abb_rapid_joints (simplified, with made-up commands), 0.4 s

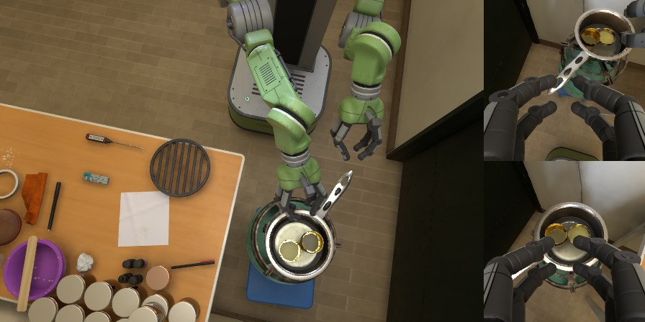R joints -27 21 76 16 27 -87 114, 681 121 879, 56 32 -77, 49 -87 -1, 20, tips 18 -18 146, 18 18 147, -18 18 147, -18 -18 147. L joints -5 -25 81 90 114 139 -132, 520 211 901, 59 15 -79, 25 -97 0, 18, tips 18 17 147, 18 -17 146, -18 -17 147, -18 17 147. Torso joints 503. Camera 803 8 1691, -25 -6 -97, -22 98 -1
T_ROB_R: MoveAbsJ [-27.4,20.8,76.0,16.2,27.0,-87.1,114.1], v10, fine, tool0;
T_ROB_R: g_MoveTo 20.5;
T_ROB_R: Set_thumb [18.4,-18.3,146.4];
T_ROB_R: Set_index [18.4,18.2,146.6];
T_ROB_R: Set_middle [-18.4,18.1,146.6];
T_ROB_R: Set_ring [-18.4,-18.0,146.6];
T_ROB_L: MoveAbsJ [-4.9,-25.4,80.8,90.0,114.3,139.3,-131.9], v10, fine, tool0;
T_ROB_L: g_MoveTo 17.8;
T_ROB_L: Set_thumb [18.4,17.0,147.0];
T_ROB_L: Set_index [18.4,-16.8,146.4];
T_ROB_L: Set_middle [-18.4,-16.7,146.7];
T_ROB_L: Set_ring [-18.4,16.7,146.7];
Set_torso [502.5];

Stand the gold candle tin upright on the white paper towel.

T_ROB_R: MoveAbsJ [-27.4,21.3,75.9,16.6,27.2,-87.8,114.4], v100, fine, tool0;
T_ROB_R: Set_thumb [18.4,-18.2,146.4];
T_ROB_R: Set_index [18.4,18.4,146.6];
T_ROB_R: Set_middle [-18.4,17.7,146.8];
T_ROB_R: Set_ring [-18.4,-17.6,146.7];
T_ROB_L: MoveAbsJ [-5.0,-25.1,81.8,89.1,113.4,140.3,-132.7], v100, fine, tool0;
T_ROB_L: g_MoveTo 18.2;
T_ROB_L: Set_thumb [18.4,17.1,147.0];
T_ROB_L: Set_index [18.4,-17.1,146.5];
T_ROB_L: Set_middle [-18.4,-17.0,146.8];
T_ROB_L: Set_ring [-18.4,17.0,146.8];
Set_torso [467.3];
